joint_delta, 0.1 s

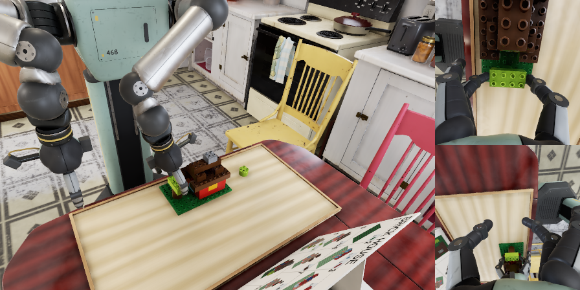R joints 125 44 -128 107 -72 19 -32, 517 -281 929, 0 0 -100, -100 0 0, 52, tips 0 -36 144, 23 102 129, 0 34 146, -23 102 129. L joints 108 -12 -125 78 -71 25 -3, 514 -24 835, 0 24 -97, 100 2 0, 62, tips 0 41 145, 23 -78 145, 0 -39 146, -23 -77 145. Torso joints 660. Base. Camera 1050 -279 1411, -65 47 -60, 55 83 7

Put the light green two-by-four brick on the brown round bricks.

R500500500500500500500501t500499500i500500500m500500500r500500500 L503500502500498502499513t500507500i500487493m500492500r500487493 B500500500
